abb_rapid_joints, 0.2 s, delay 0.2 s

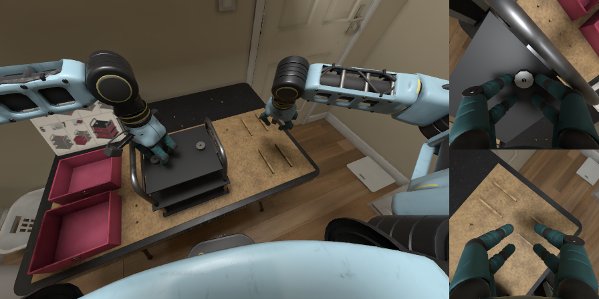R joints 102 61 -98 123 71 -94 -169, 471 -271 207, 33 -27 -91, -64 -77 0, 30, tips 18 -23 131, 19 23 131, -19 23 131, -19 -23 131. L joints 115 43 -104 118 108 -85 -55, 392 120 228, 0 0 -100, 62 79 0, 33, tips 18 24 131, 19 -25 131, -19 -19 130, -19 20 130. Torso joints 634. Base. Camera 124 -15 583, 56 -11 -82, -19 -98 0
T_ROB_R: MoveAbsJ [101.6,61.2,-97.8,122.6,71.2,-93.7,-169.5], vmax, fine, tool0;
T_ROB_R: g_MoveTo 29.8;
T_ROB_R: Set_thumb [18.1,-23.2,130.9];
T_ROB_R: Set_index [18.6,22.7,130.7];
T_ROB_R: Set_middle [-18.6,22.5,130.7];
T_ROB_R: Set_ring [-18.6,-22.7,130.7];
T_ROB_L: MoveAbsJ [114.7,42.8,-103.6,118.3,107.5,-84.9,-55.4], vmax, fine, tool0;
T_ROB_L: g_MoveTo 33.0;
T_ROB_L: Set_thumb [18.4,23.8,131.2];
T_ROB_L: Set_index [18.6,-25.4,131.3];
T_ROB_L: Set_middle [-18.6,-18.6,129.9];
T_ROB_L: Set_ring [-18.6,19.8,129.9];
Set_torso [633.8];
Set_base [0.0,0.0,0.0];

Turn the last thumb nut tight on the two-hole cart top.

T_ROB_R: g_MoveTo 29.9;
T_ROB_R: Set_thumb [18.1,-23.4,130.9];
T_ROB_R: Set_index [18.6,22.8,130.6];
T_ROB_R: Set_middle [-18.6,22.9,130.8];
T_ROB_R: Set_ring [-18.6,-23.0,130.8];
T_ROB_L: MoveAbsJ [114.7,43.0,-103.6,118.5,107.4,-84.8,-55.4], vmax, fine, tool0;
T_ROB_L: g_MoveTo 9.0;
T_ROB_L: Set_thumb [18.4,12.3,128.3];
T_ROB_L: Set_index [18.6,-9.6,126.8];
T_ROB_L: Set_middle [-18.6,-6.2,126.7];
T_ROB_L: Set_ring [-18.6,6.6,126.7];
Set_base [-0.1,-0.1,0.0];
